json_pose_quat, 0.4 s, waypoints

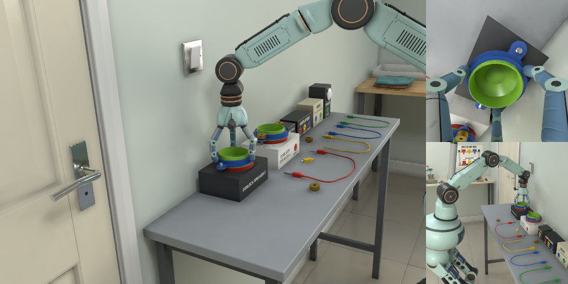R 465 389 104, 0 1 -100, 93 36 0, 102, tips 0 -61 147, 52 28 147, -49 28 147. Base. Camera -485 1140 566, 77 -55 -33, -60 -80 -5
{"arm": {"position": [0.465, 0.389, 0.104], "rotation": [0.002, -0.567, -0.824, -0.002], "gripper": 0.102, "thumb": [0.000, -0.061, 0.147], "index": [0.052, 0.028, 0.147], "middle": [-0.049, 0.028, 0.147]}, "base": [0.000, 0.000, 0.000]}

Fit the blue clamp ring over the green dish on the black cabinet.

{"arm": {"position": [0.465, 0.389, 0.122], "rotation": [0.004, -0.567, -0.824, -0.003], "gripper": 0.123, "thumb": [0.000, -0.070, 0.147], "index": [0.060, 0.034, 0.147], "middle": [-0.060, 0.034, 0.147]}}
